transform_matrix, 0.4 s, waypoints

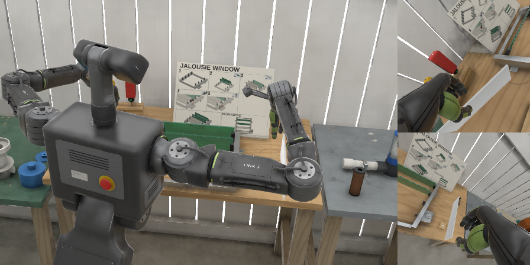R 418 -392 301, 1 1 -100, 100 0 1, 25, tips 15 27 125, 21 67 125, 4 67 126, -12 67 122, -27 70 109. L 604 340 134, 0 0 -100, -97 25 1, 30, tips 15 -25 124, 21 -70 126, 4 -70 125, -12 -70 122, -28 -71 109. Base. Camera -968 -630 1134, 80 29 -52, 36 -93 3
right matrix: 0.004 1.000 0.009 0.418 1.000 -0.004 0.007 -0.392 0.007 0.009 -1.000 0.301; gripper: 0.025; thumb: 0.015 0.027 0.125; index: 0.021 0.067 0.125; middle: 0.004 0.067 0.126; ring: -0.012 0.067 0.122; little: -0.027 0.070 0.109
left matrix: -0.252 -0.968 -0.005 0.604 -0.968 0.252 0.004 0.340 -0.003 0.006 -1.000 0.134; gripper: 0.030; thumb: 0.015 -0.025 0.124; index: 0.021 -0.070 0.126; middle: 0.004 -0.070 0.125; ring: -0.012 -0.070 0.122; little: -0.028 -0.071 0.109
base: 0.000 0.000 0.000

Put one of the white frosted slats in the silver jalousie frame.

right matrix: 0.004 1.000 0.010 0.418 1.000 -0.004 0.006 -0.392 0.006 0.010 -1.000 0.301; index: 0.021 0.067 0.126
left matrix: -0.252 -0.968 -0.003 0.604 -0.968 0.252 0.006 0.339 -0.005 0.005 -1.000 0.127; little: -0.028 -0.072 0.109
